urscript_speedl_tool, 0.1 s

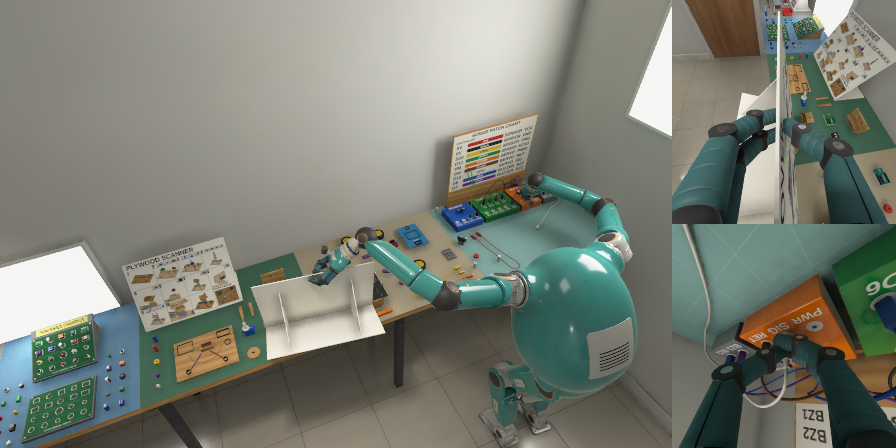R 867 1422 1742, 23 82 52, -96 10 26, 0, tips 0 -4 142, 12 -3 143, -12 14 147. L -167 1089 978, -78 62 -11, -16 -2 99, 0, tips 0 5 145, 12 -11 145, -12 -6 145. Base. Camera 2305, -6 66 75, 100 8 0

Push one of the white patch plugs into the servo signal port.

speedl(in_tool([0.022, 0.000, 0.031, 0.00, 0.00, 0.00]), a=5) # right
rq_move(255) # right
set_thumb([0.000, 0.000, 0.000]) # right
set_index([0.000, 0.000, 0.000]) # right
set_middle([0.000, 0.000, 0.000]) # right
speedl(in_tool([0.000, 0.000, 0.000, 0.00, 0.00, 0.00]), a=5) # left
rq_move(255) # left
set_thumb([0.000, 0.000, 0.000]) # left
set_index([0.000, 0.000, 0.000]) # left
set_middle([0.000, 0.000, 0.000]) # left
set_base([0.000, 0.000, 0.00])
